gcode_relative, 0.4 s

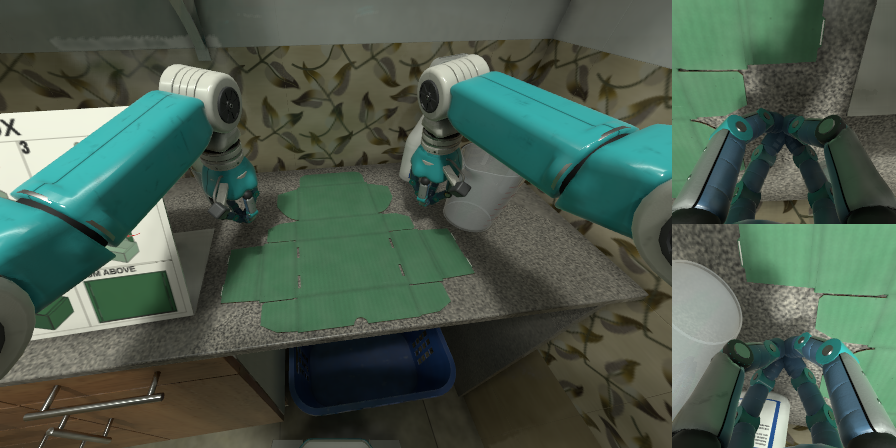R 554 -185 60, 12 -14 -98, 61 79 -3, 0, tips 0 -7 123, 8 0 122, 0 7 123, -8 0 122. L 505 176 59, 10 6 -99, -80 60 -4, 0, tips 0 6 122, 8 0 123, 0 -7 122, -8 0 123. Base. Head 0 45. Camera 158 0 382, 71 0 -71, 0 -100 0

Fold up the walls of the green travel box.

T1 G91 G1 X-3.5 Y-3.9 Z-37.2 A0.0 B-1.2 C0.0 S0.0
T2 G91 G1 X-3.0 Y-5.1 Z-40.5 A1.4 B0.2 C0.0 S0.0
T2 M100 (index) -1.1 0.0 0.3
T2 M100 (ring) 1.1 0.0 0.3
